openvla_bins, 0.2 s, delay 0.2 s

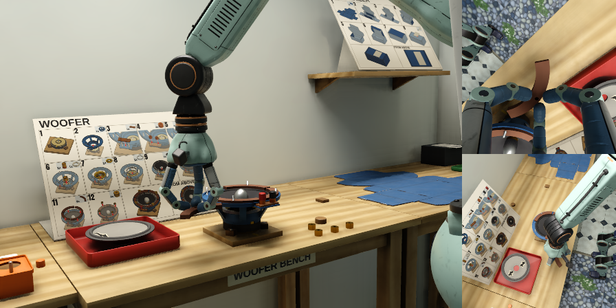R -71 106 895, 2 99 14, -78 -7 62, 17, tips 0 -20 133, 12 8 132, -12 8 132. Base. Camera 321, -3 -99 -14

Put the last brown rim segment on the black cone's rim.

128 116 166 129 103 125 3 128 128 128 128 128 128 128 128 128 128 128 128
